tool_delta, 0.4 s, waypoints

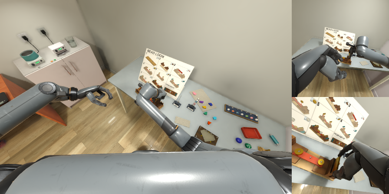R 88 609 389, -1 100 -1, 81 1 59, 33, tips 18 12 124, 26 79 125, 6 45 63, -14 43 57. L -209 446 272, 70 64 -31, -40 0 -92, 34, tips 17 -21 123, 26 -72 124, 6 -72 124, -13 -41 67. Base. Camera 728, 0 83 55, 100 0 0

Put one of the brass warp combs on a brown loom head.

R500500504500501500485t505529494i498471492m500500500r500500500 L500500500500500500499t500500500i500500500r500500499 B500500500
